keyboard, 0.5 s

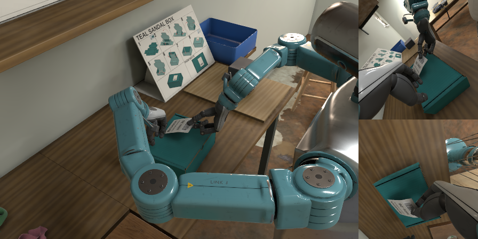R 38 716 865, -94 33 3, 32 93 -17, 0, tips 15 39 125, 17 51 125, 6 44 69. L -75 702 787, 0 100 0, -48 0 -88, 25, tips 15 -27 125, 21 -67 126, 4 -67 125. Base. Camera 853, 0 62 78, 100 1 0

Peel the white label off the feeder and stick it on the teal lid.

R> a3 f20 s1 k3 e1 j4 L> d1 w1
